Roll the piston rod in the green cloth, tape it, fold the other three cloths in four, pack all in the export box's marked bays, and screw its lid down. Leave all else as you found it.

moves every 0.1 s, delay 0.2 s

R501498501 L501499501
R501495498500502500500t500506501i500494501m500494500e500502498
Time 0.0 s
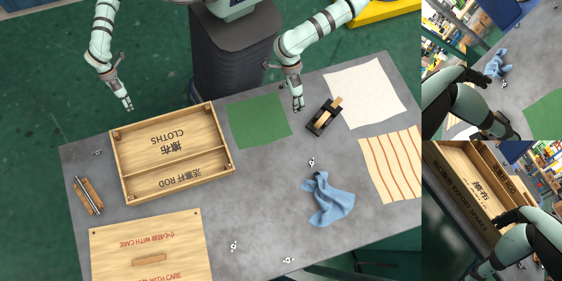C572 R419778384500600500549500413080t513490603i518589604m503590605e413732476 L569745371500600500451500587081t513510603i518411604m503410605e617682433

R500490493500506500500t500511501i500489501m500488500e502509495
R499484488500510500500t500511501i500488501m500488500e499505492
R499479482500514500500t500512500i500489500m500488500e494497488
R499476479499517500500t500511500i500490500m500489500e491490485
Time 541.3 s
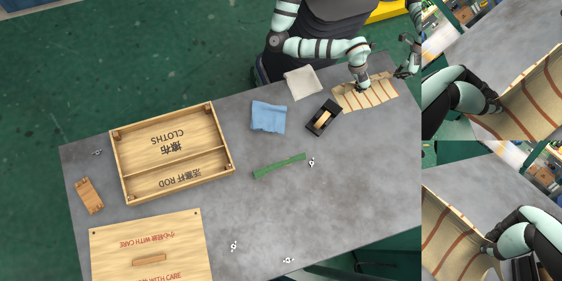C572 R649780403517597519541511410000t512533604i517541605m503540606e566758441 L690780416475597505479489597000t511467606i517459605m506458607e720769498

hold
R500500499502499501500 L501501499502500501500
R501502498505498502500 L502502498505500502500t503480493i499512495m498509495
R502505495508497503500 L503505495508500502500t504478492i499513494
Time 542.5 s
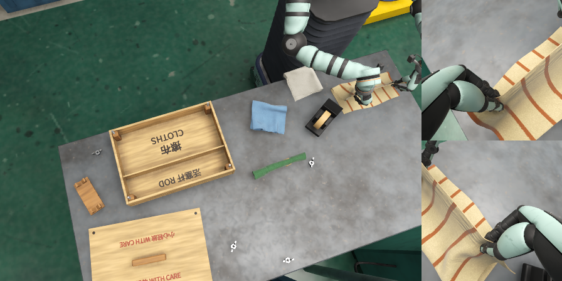C572 R652791394492580559549554432000t512533604i517541605m503540606e583748429 L692791408462580546485446582000t512465606i519459605m502459607e718758480

R504520492511495507500 L504520492512500503500
R502516495509496506500 L503517495510500503500
R500511498506497504500 L501511498507500502500
R499505500502498502500 L501505500
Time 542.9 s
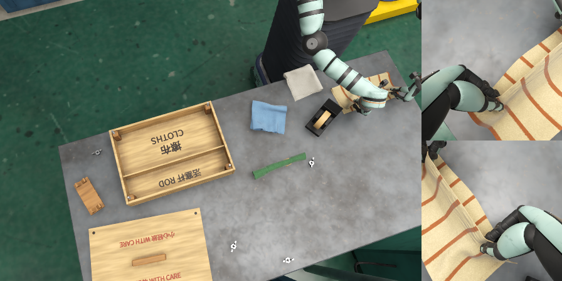C572 R653799391481568571548570446000t512533604i517541605m503540606e600741427 L694799405458568560489431571000t512464606i519458605m502459607e715749471

L500501501501500500500
hold
R499498502500500500500
R499499501
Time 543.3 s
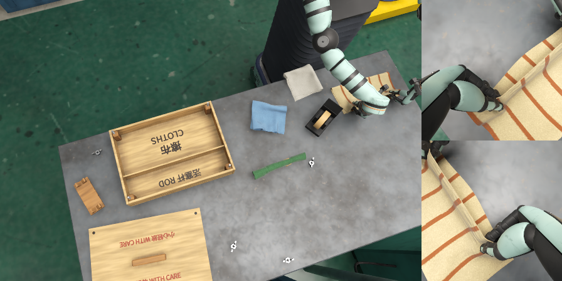C572 R653800391479567571548570447000t511533604i517541605m503540606e604739427 L694800404457567561489429570000t512464605i519459605m502459607e714747468

hold
hold
hold
hold
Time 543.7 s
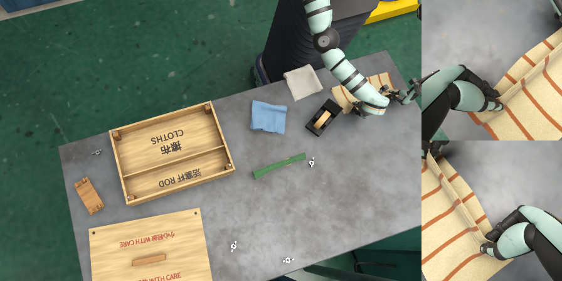C572 R654800391479567571548571448000t511533604i517541605m503540606e604739427 L694800404457567561489429570000t512464605i519459605m502459607e714747468

hold
R499498501501502500500 L501498501
R499498499501505501500 L501499500501500500500
R499498498501506501500 L501499499502500501500
R499499499502506501500 L501499499502500501500
L501498500
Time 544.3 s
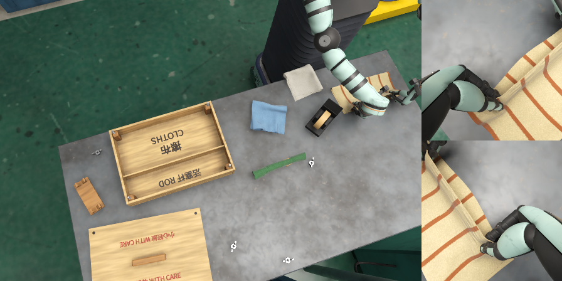C572 R654800390482566573544572446000t512533604i517541605m503540606e606738426 L694801404457566562489428569000t512464605i519459605m502459607e713745466

hold
R499497502
hold
Ri500489495 Lt502480492i497513494
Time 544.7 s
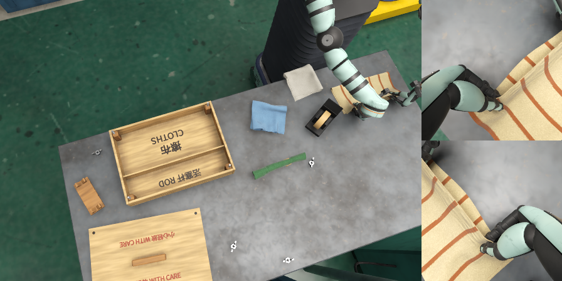C572 R654801390484565575542573446000t512533604i517541605m503540606e607737426 L694800403457565563490427568000t512464605i519459605m502459607e712744465

R499497501499501500500t502508497i501498499m501502499 L500498501t502491496i498504498m501500498
R499496500498501499500t501491500i502516502m500514500 L501496500498500499500t501510500i500487501m500484500
R498495501497501499500t502479500i502525501m501523500 L501495500497500499500t501522500i500478501m500478500
R498495501497502499500t501476500i500524499m501525499 L500495501497500499500t501524499i499475499m501475499
R500495501498502498500t500482500m501517499 L499495501497500499500t500521499m501484499
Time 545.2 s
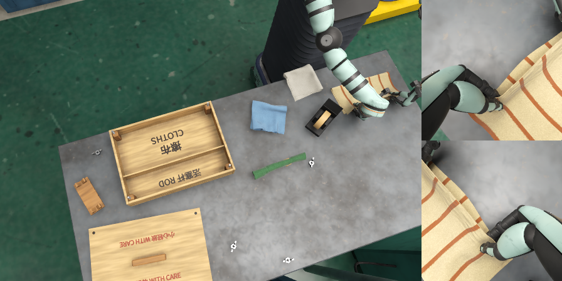C572 R654800389486566574542572444003t512531604i518548606m503547606e604739426 L694800403457566562489429569001t512466605i519453606m502452606e713745466

R500495501498502498500t500492500i500507499m500512500 L500496501498500499500t500511499i499492499m501489499
R500496500498501499500m500509500 L500497500498500500500t500505500m501492500
R500496500498501499500m500507500 L500497499497500500500t500501500m500493499
R500496500498502499500 L500496500497500499500
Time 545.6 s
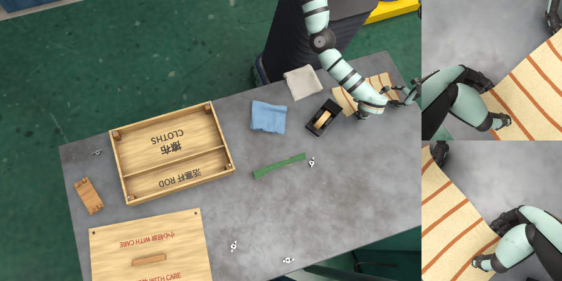C572 R654799389489569571541568440044t513510604i518568605m504567605e600740426 L695799403458569559488431572044t513489604i517432605m504434605e714746467

R499496500498502499500 L500495501498500499500m500496500
R499495501497501498500m500498501 L500495501498500499500m500501501
R500495501497501498500m500496501 L500496500497500499500m500503501
Lm500504500
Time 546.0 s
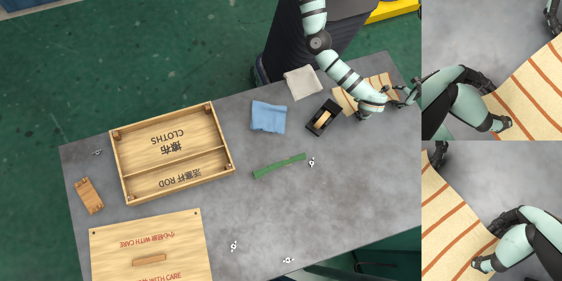C572 R654798388492572569541566437047t513510605i518568605m504572605e597742426 L695798402459572556487434574047t513490605i517432606m504428605e715748469

hold
L500498502
hold
hold
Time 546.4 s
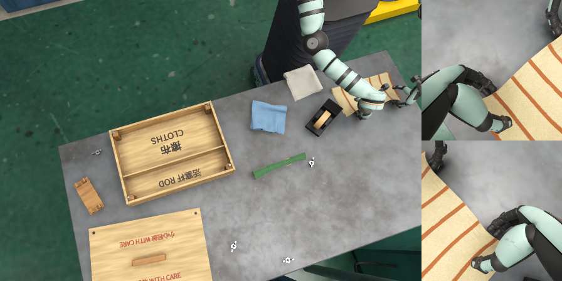C572 R654797388493573568542564435045t513510605i518568605m504568606e596742426 L695797401460573555487436576045t513490604i517432606m504431605e715748469

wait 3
R499498502
hold
L499497502
hold
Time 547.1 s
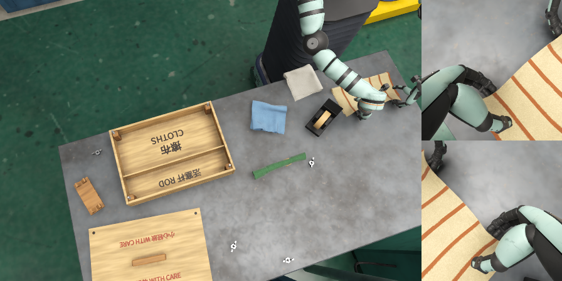C572 R654797388493573568541564435045t513510605i518568605m504568606e596743426 L695797401460573555487436576045t513490604i517432606m504432605e716748469

hold
R500498499497501499500t500497500i500503500m500503500 L501499499497500499500t500503500i500497500m500497500
R501498496493501497500t500493500i500507500m500508500 L501498496493500498500t500507500i500493500m500493500
R502496495489502496500 L502496495489500497500t500507500i500493500
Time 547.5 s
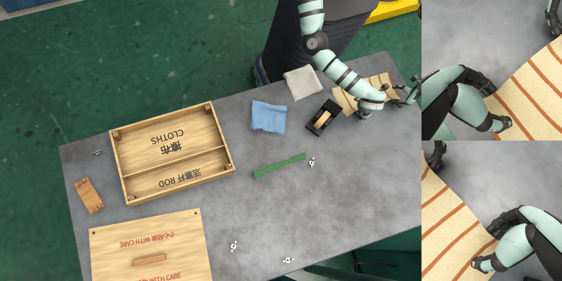C572 R654797388493574567542563435045t513510605i518568605m504568606e595743427 L695797401460574554487437576045t513490604i517432606m504432605e716749470

R501493495487503495500 L502493495486500496500
R500486498486504494500 L501486498485500495500
R499480502486505495500 L500480502486500495500
R498480507487504496500 L498480506487504496500
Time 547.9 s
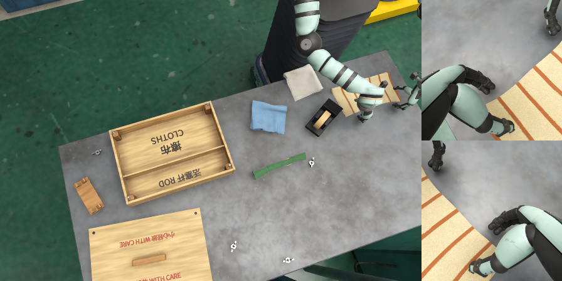C572 R655796385501584554543549424059t513504605i518575605m504576606e587747428 L696795398464584540483452586058t513496605i518425606m504425605e719753475

R496484510489502498500 L499484510489508496500
R496488513492501501500 L499489513493512496500
R495492514495500502500 L499493514496514495500
R495496515497498503500 L499495514497515495500
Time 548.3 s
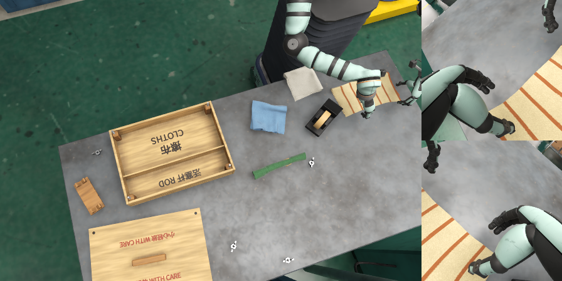C572 R654788387507593537540531414059t513503605i518575605m504576606e578750430 L696788401473593526488470595059t513497605i518425606m504425605e723757482

R495497515497498504500 L499496514498516496500
R495496515497498504500 L499497515498516496500
R495496516497498503500 L499497515498515496500
R495497516497498504500 L499496515498515496500
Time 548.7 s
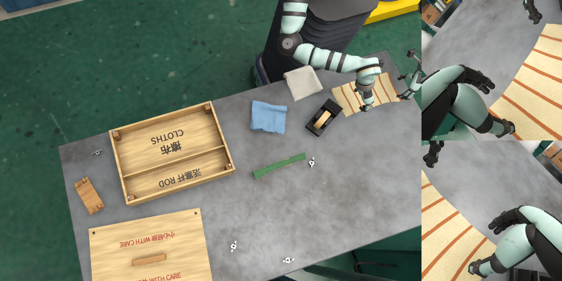C572 R652787393502595531541528413059t513503605i518575605m504576606e574751431 L695787406486595527509474596059t513497605i518425606m504425605e726758486

R495497515497498504500 L498496516498515496500
R495497515498498503500 L499497515498516496500
R495497515498498503500 L499497514499516496500
R495497513497498503500 L499498513499515496500
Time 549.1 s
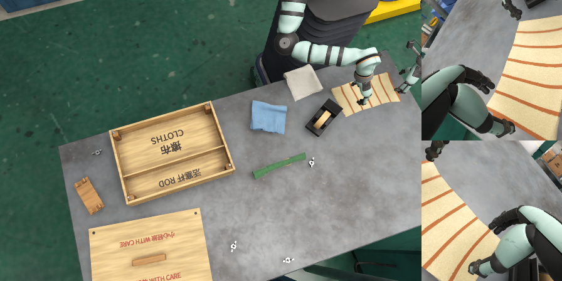C572 R649786399496596527542526413059t513503605i518575605m504576606e571752433 L695786413499597525529477593059t513497605i518425606m504425605e730759489

R496498512497499503500 L500499511498515497500
R496500511498499503500 L500499510498516498500
R497501509498499502500 L501500508499516498500
R498502507499499501500 L501502505499516499500
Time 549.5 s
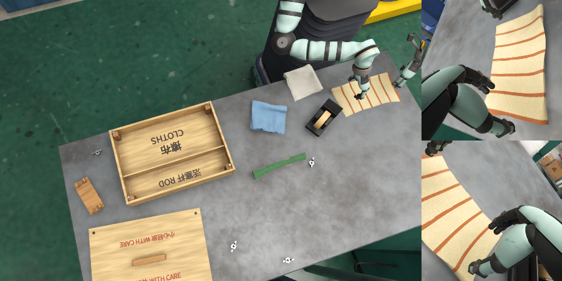C572 R647786405492597522543524413059t513503605i518575605m504576606e570752434 L696786418510597521549477584059t513497605i518425606m504425605e732759491

R498503506499499500500 L502503502499516500500e499500500
R498504504499499500500 L502504501499516501500
R499504503499499500500 L502504500500516501500
R499504503 L503504500500516500500
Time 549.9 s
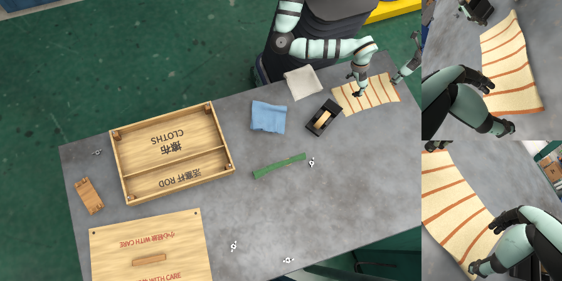C572 R646788407490597520544522413059t513503605i518575605m504576606e568753435 L697787419516597516568478569059t513497605i518425606m504425605e733759492

R499504502499499500500 L503504500499516500500
R499504502499498499500 L503505500499516501500
R499504503 L502504500499515501500
R499503503 L501502500499511501500
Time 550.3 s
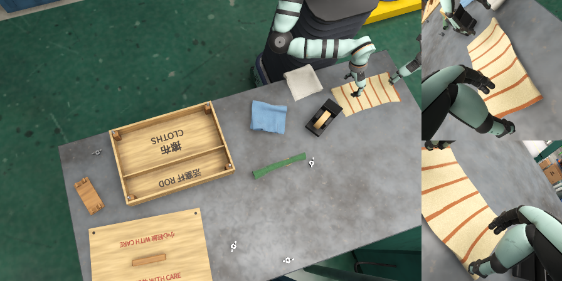C572 R646790408490598519545521413059t513503605i518575605m504576606e567754436 L698790419518598511584479550059t513497605i518425606m504425605e733757490

R499501502 L501501501500507500500
L501500501500504500500
L500499501500501500500
R500499501
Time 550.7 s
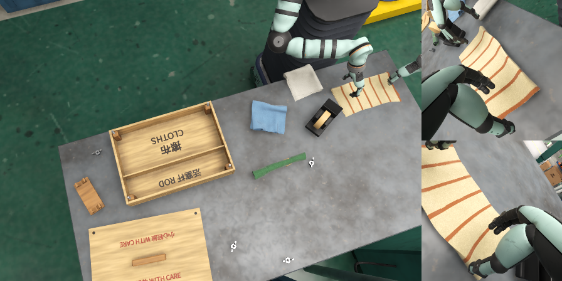C572 R646792408491598519546521414059t513503605i518575605m504576606e567755437 L699792418519598508591480537059t513497605i518425606m504425605e733757489

hold
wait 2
R500502501 L500502500
R500505500 L500506500
R500509500 L499509500
